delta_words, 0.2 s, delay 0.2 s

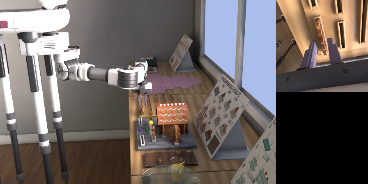R 2 665 1894, 0 100 0, 100 0 3, 24. Base. Camera 1529, -1 30 95, 100 4 0

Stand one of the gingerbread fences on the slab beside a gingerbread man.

R down 25 B500500500
